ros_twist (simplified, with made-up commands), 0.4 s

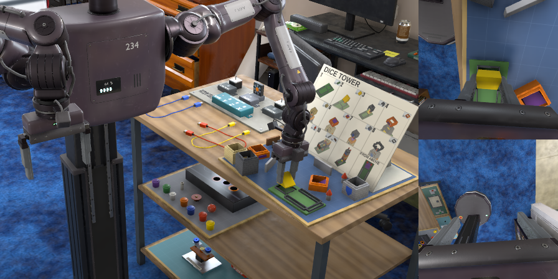R 367 -248 1211, 0 0 -100, 0 -100 0, 110. L 206 512 856, 0 -8 -100, -5 100 -8, 41. Base. Camera 1440 -571 1861, -74 48 -48, 53 85 2

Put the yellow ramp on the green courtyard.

right_twist: {linear: {x: -0.001, y: 0.001, z: 0.000}, angular: {x: 0.00, y: 0.00, z: 0.00}}
right_gripper: {position: 0.110}
left_twist: {linear: {x: 0.006, y: -0.008, z: -0.003}, angular: {x: -0.01, y: -0.01, z: 0.05}}
left_gripper: {position: 0.038}
cmd_vel: {linear: {x: 0.000, y: 0.000}, angular: {z: 0.000}}
